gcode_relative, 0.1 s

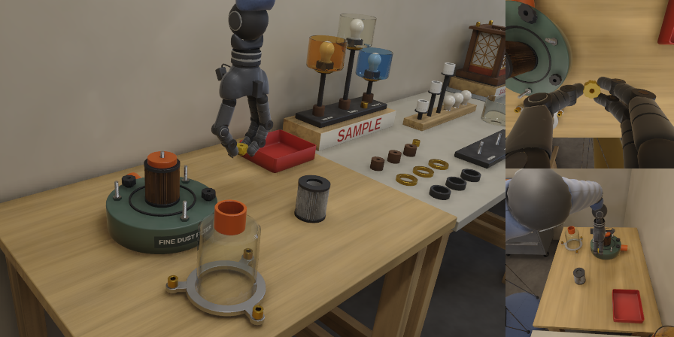R 787 -170 938, 0 0 -100, -44 -90 0, 18, tips 0 -20 176, 15 22 178, -15 18 177. Camera 388 712 1345, 35 -83 -43, -91 -41 7

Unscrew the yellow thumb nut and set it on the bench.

G91 G1 X-2.0 Y-2.9 Z-24.5 A0.1 B-0.1 C-0.6 S2.9
M100 (thumb) 0.0 -1.8 0.8
M100 (index) 0.0 1.3 0.5
M100 (middle) 0.0 1.8 0.5
